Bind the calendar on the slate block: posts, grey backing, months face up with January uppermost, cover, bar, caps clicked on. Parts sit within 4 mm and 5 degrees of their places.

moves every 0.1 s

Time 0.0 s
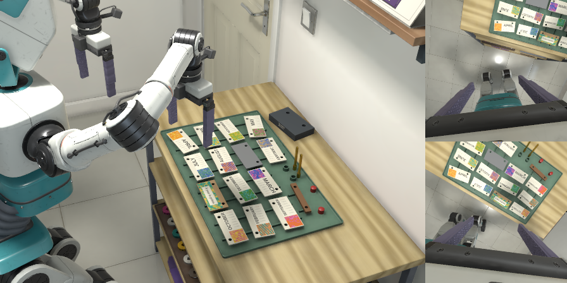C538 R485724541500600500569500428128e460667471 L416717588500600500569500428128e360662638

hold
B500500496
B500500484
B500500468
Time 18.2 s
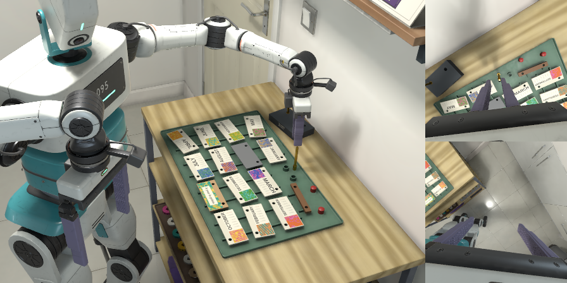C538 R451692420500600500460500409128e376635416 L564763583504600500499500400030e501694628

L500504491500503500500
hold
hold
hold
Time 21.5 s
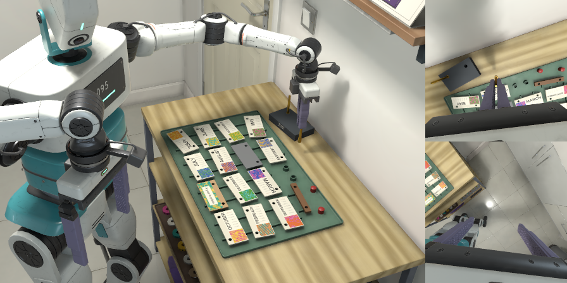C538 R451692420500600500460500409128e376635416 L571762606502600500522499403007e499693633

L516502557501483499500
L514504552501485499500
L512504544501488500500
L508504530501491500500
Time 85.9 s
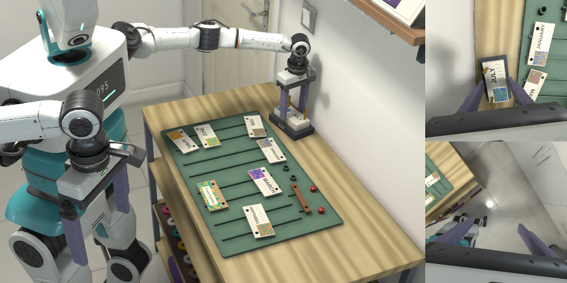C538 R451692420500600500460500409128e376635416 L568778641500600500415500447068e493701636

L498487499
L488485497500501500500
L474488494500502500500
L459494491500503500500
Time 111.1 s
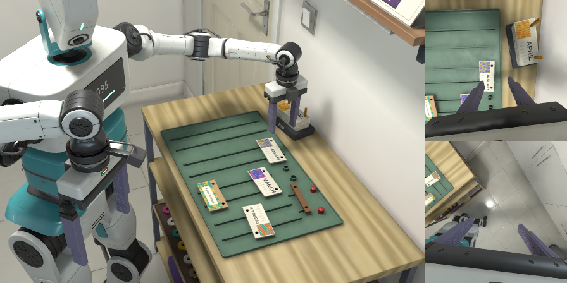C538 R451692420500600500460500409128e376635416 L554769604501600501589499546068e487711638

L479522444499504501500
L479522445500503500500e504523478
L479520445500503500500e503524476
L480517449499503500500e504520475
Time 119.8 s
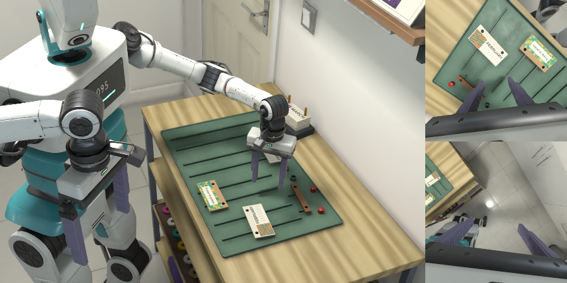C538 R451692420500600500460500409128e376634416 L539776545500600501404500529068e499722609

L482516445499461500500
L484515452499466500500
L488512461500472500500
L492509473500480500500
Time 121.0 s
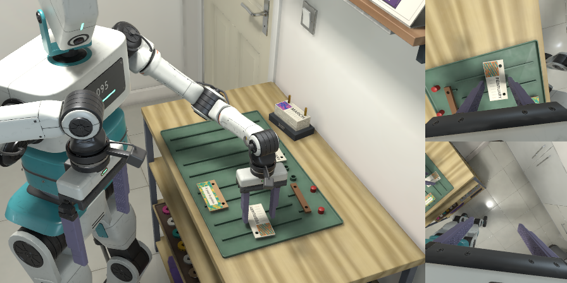C538 R451692420500600500460500409128e376635416 L532785523500600500403500475068e496731587

L501510500
L501506500
L500502500500499500500
hold
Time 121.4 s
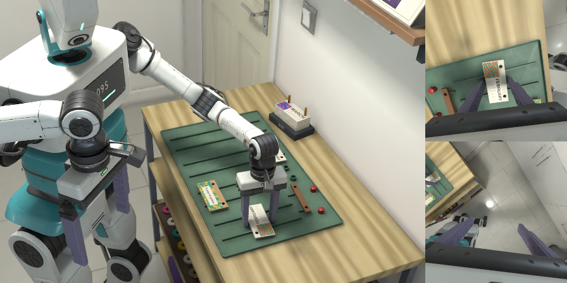C538 R451692420500600500460500409128e376635416 L532788523500600500403500474068e496732587

L500500500500500500500
L500500500500500500484
hold
hold
hold
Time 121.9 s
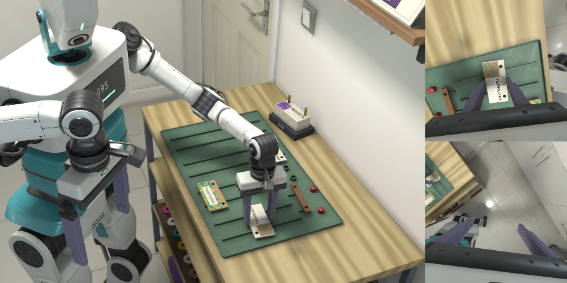C538 R451692420500600500460500409128e376635416 L532788523500600500403500474057e496732587

hold
hold
L500494500
L501487501500502500500
L504484510500507500500
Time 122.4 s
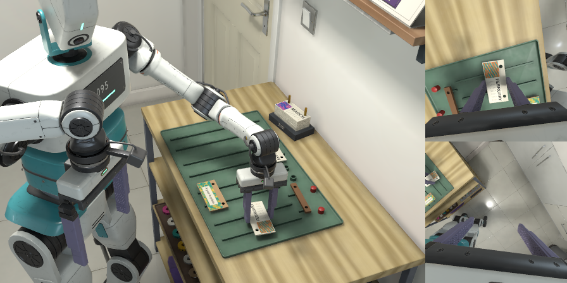C538 R451692420500600500460500409128e376635416 L533784523500600500403500477057e496731587

L507483521500514500500
L511483535500524500500
L514483546500532501500
L516485553500537501500
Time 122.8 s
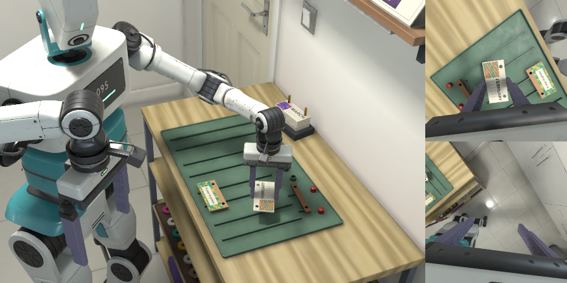C538 R451692420500600500460500409128e376635416 L538777540500600499401500516057e499726600

L518486557500539500500
L518487558500541500500
L518487558501541500500
L518488559501541500500
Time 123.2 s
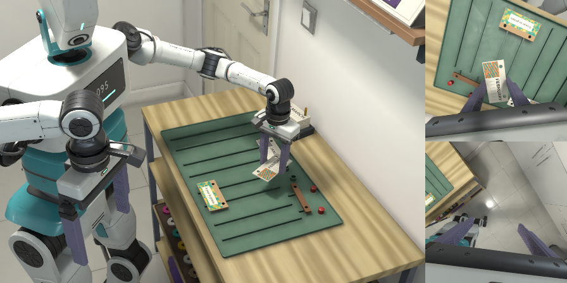C538 R451692420500600500460500409128e376635416 L545771566500600500428500570057e498716620

L519490559500541500500
L519490559500541500500
L519490559500541500500
L519491558500541499500
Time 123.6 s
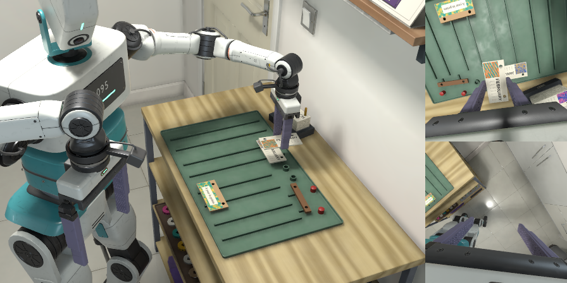C538 R451692420500600500460500409128e376635416 L553767592499600500482500598057e493706634

L518492558501542499500
L518493559501542499500
L519494559501542500500
L519494559500542500500
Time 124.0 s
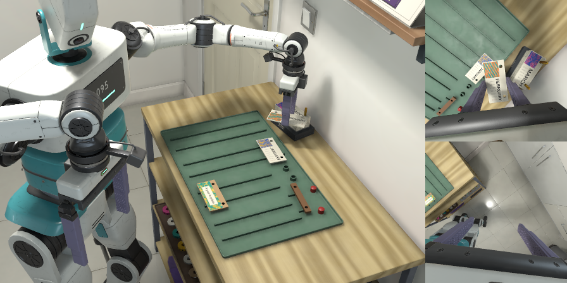C538 R450692420500600500460500409128e376635416 L561764617500600500543500590057e490700641

L518495557500541500500
L515498550501536499500
L513501541502529499500
L509503528501520500500
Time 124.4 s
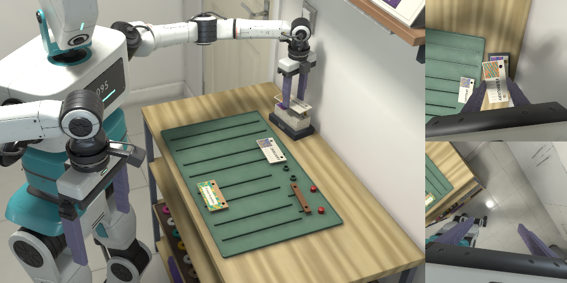C538 R451692420500600500460500409128e376635416 L567763638500600500580500559057e492697640

L505504515501512500500
L503503506501506499500
hold
hold
hold
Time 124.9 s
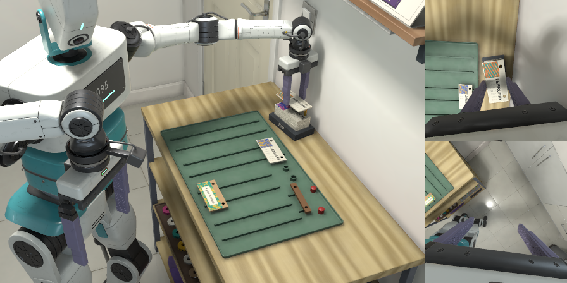C538 R451692420500600500460500409128e376635416 L568764641501600500585499553057e493697639

hold
hold
L500500499
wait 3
L500504500
L500508500500500501500
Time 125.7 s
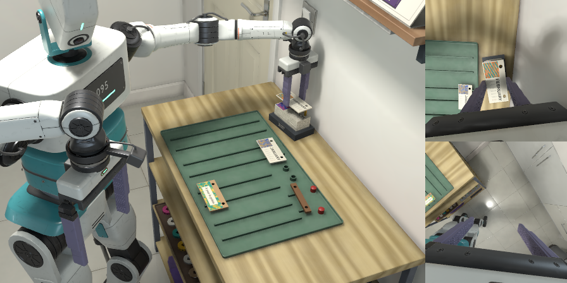C538 R450692420500600500460500409128e376635416 L568765641500600500585500553057e493697638

L500511500
L500513500
L500516500
L500516500
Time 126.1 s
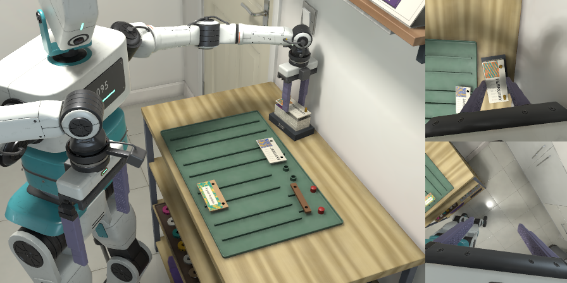C538 R450692420500600500460500409128e376635416 L568771640500600500585500553057e493699637

L500510500
L500503500500500500511
L500500500
hold
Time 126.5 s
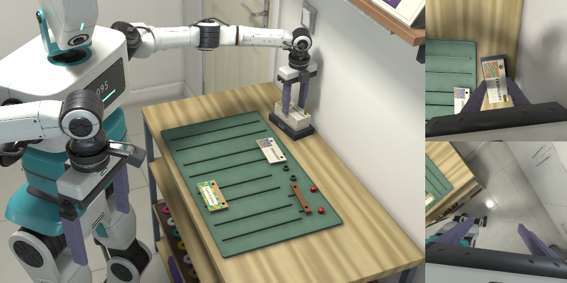C538 R451692420500600500460500409128e376635416 L568773640499600500585500553058e494700636

hold
hold
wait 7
L499493500
L498484499
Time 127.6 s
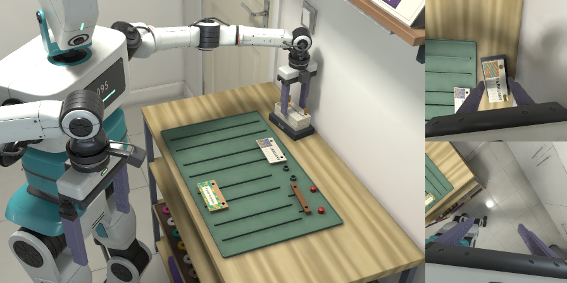C538 R451692420500600500460500409128e376635416 L568772640500600500585500553068e493700637

L494477490500502500500
L489477478499504500500
L480488464500507500500
L473503452500509500500
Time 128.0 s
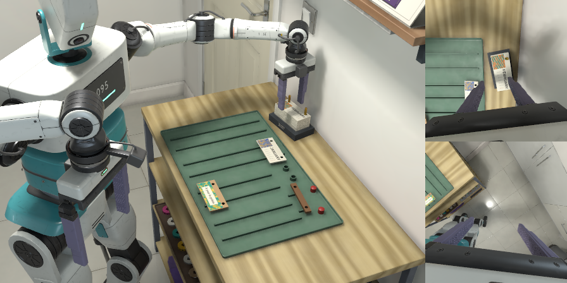C538 R451692420500600500460500409128e376635416 L563764631500600500588500548068e489697643

L470518448499510500500
L472528450499510501500
L475534456499509501500
L480534464499507500500
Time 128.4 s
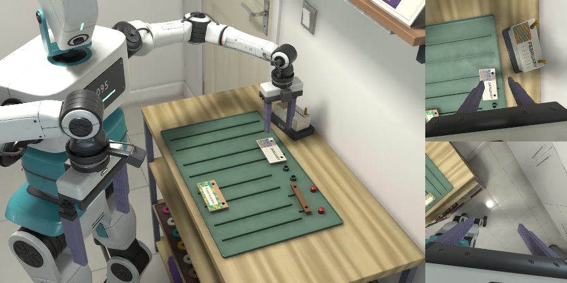C538 R451692420500600500460500409128e376635416 L551774610500600501594500534068e485699645

L487527476499504500500
L493518487499502501500
L497508495
L499503499500501500500
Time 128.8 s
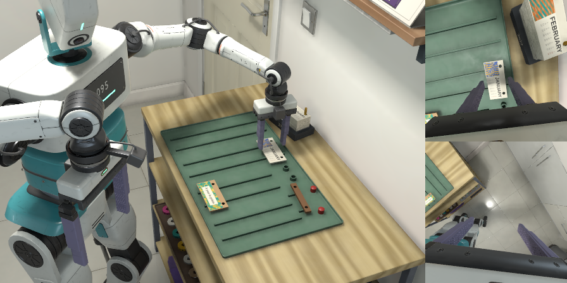C538 R451692420500600500460500409128e376635416 L547783603500600500595500530068e485703644

L500500500
hold
L500501500
L500505500
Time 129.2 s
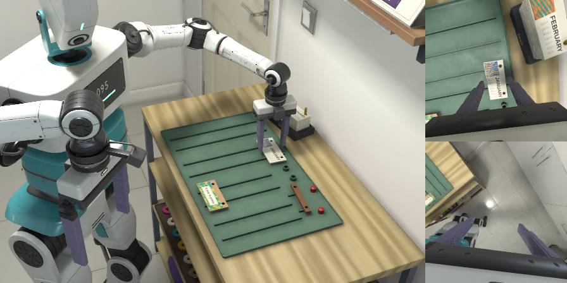C538 R451692420500600500460500409128e376635416 L547783603500600500595500530068e485703644

L500509500
L500510499
L500510499
L500507500
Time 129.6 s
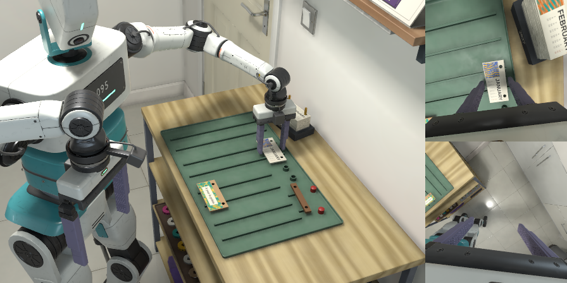C538 R451692420500600500460500409128e376635416 L547787603500600500595500530068e486704643

hold
hold
L500500500500500500484
hold
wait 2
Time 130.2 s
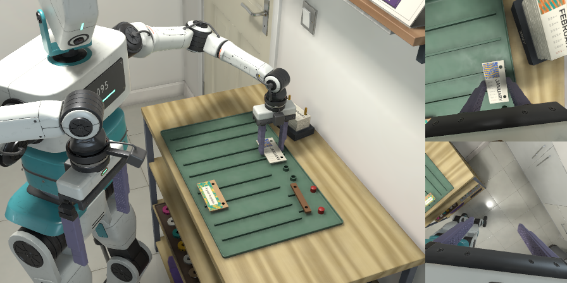C538 R451692420500600500460500409128e376635416 L547788603500600500595500530057e486705643

hold
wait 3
L500493500
L501485501500499500500
L506474510500498500500
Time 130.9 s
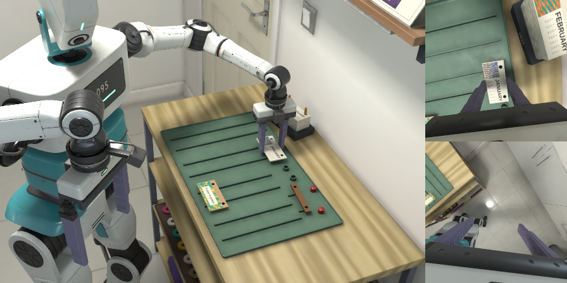C538 R451692420500600500460500409128e376635416 L547785603500600500595500530057e485703643

L512466520500496500500
L518464532500494500500
L523466541500492500500
L526471547500491500500
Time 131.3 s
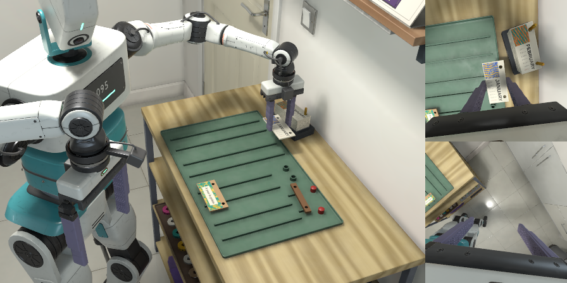C538 R451692420500600500460500409128e376635416 L555770616500600500592500538057e485698645

L527478549500491500500
L526486546501491499500
L523494540501492499500
L516501529501495500500
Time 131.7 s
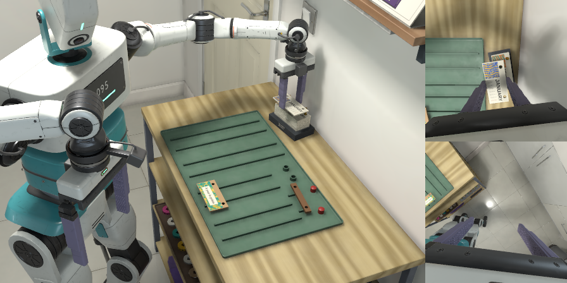C538 R451692420500600500460500409128e376635416 L565763636500600499586501550057e490697641

L510504518502497500500
L505504508
hold
hold
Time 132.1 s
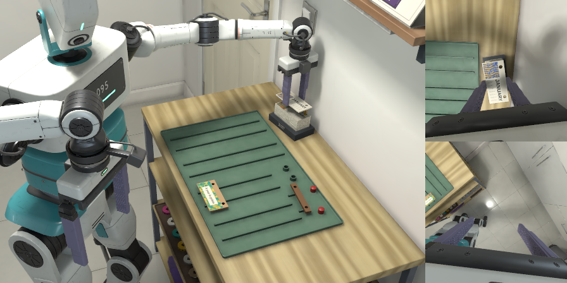C538 R451692420500600500460500409128e376635416 L568764640500600500585500553057e493697638

hold
L501503501
L501507501
L500510500
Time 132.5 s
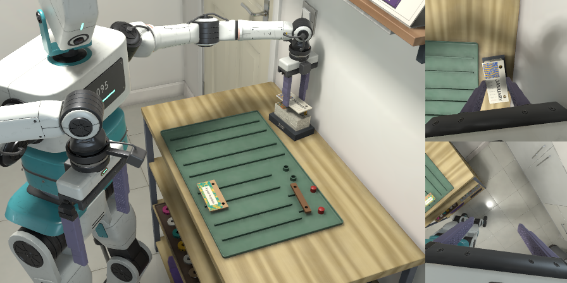C538 R451692420500600500460500409128e376635416 L568765641500600500585500553057e493698638

L500512500
L500513500
L500513500
L500509500
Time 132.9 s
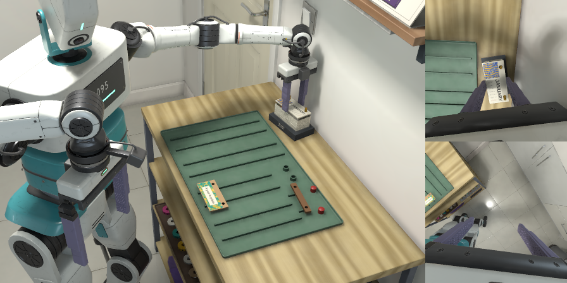C538 R451692420500600500460500409128e376635416 L568771641500600500585500553057e493700637

L500504500499500499511
hold
L500500500500500500500
L500500500
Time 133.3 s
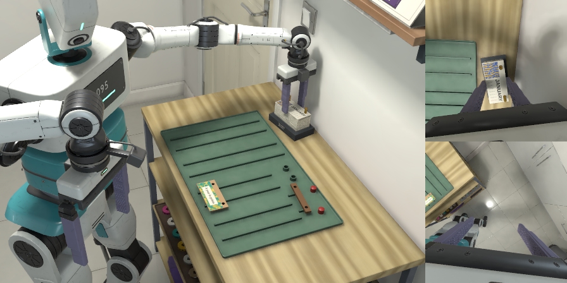C538 R450692420500600500460500409128e376635416 L568772641500600500585500553057e493700638

hold
hold
hold
hold
L500494500
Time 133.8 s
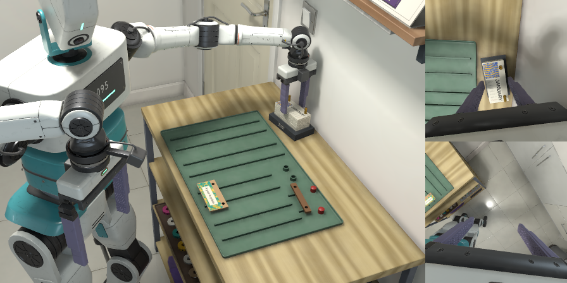C538 R451692420500600500460500409128e376635416 L568772641500600500585500553068e493700637

L499488498
L493486490
L485489480500501500500
L475495468500502500500
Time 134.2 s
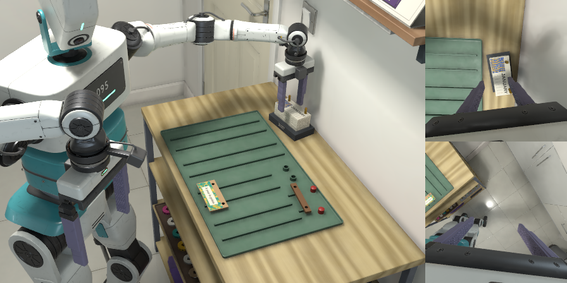C538 R451692420500600500460500409128e376635416 L563767635501600500586499552068e489698642

L467501457500503500500
L463505451500503501500
L461508450499503501500
L462510450499503501500
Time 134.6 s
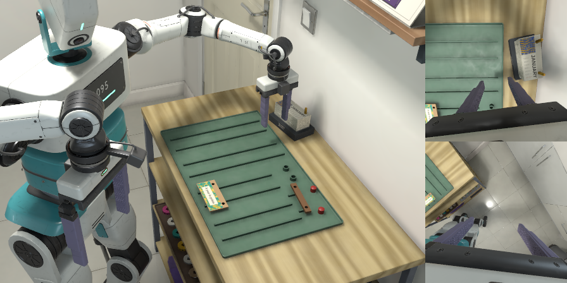C538 R451692420500600500460500409128e376635416 L547769614501600501588499548068e482695649

L462511450499504501500
L463511449499504501500
L462511450499503501500
L462511451499503501500
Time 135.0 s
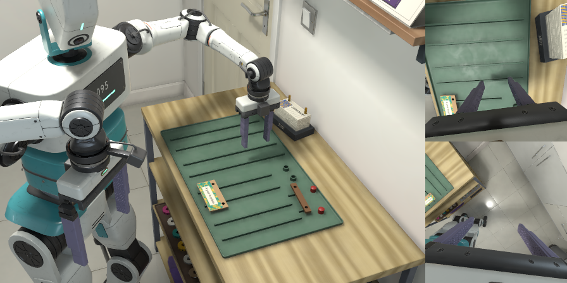C538 R451692420500600500460500409128e376635416 L531774592500600500590499543068e482697648

L463512451499503500500
L463512450499503500500
L463511450500503501500
L463511451500503501500
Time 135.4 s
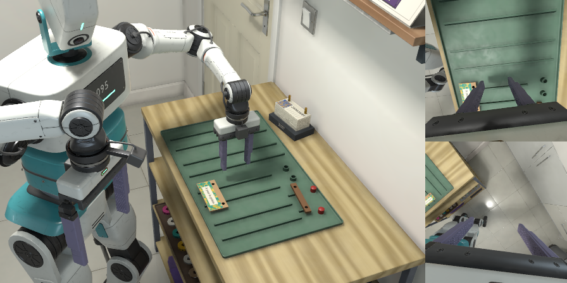C538 R451692420500600500460500409128e376635416 L515779570500600500592500539068e486708641

L464510451499504500500
L466509455499503500500
L470507461500503501500
L479505472
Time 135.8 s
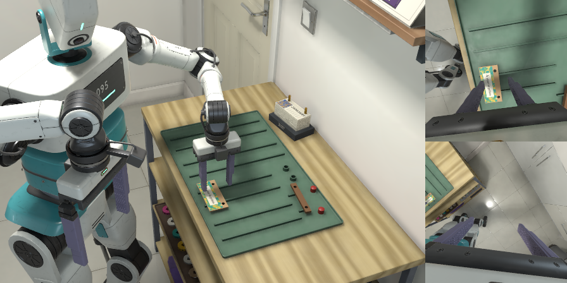C538 R451692420500600500460500409128e376635416 L501782551500600500594500534068e491720627

L487502483500501500500
L494501493
hold
L500500500
hold
